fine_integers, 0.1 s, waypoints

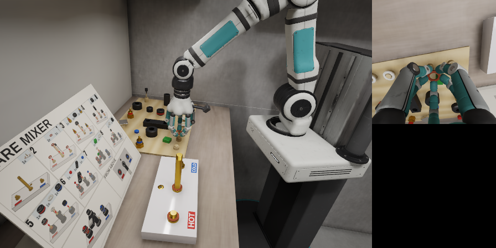R 459 -78 59, 1 0 -100, 99 15 1, 25, tips 0 -19 147, 18 -6 146, 12 16 147, -13 17 147, -20 -6 147. Base. Camera 577 654 501, -17 -86 -48, -99 15 7
45925,-7822,5921,20402,23848,75,2468,0,-1895,14723,1792,-576,14638,1241,1629,14702,-1314,1714,14694,-2019,-608,14661,0,0,0

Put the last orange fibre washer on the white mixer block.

46674,-465,8010,20355,23920,67,987,0,-895,14223,793,-275,14038,344,629,14003,-543,715,14135,-818,-308,13961,-2,-14,0
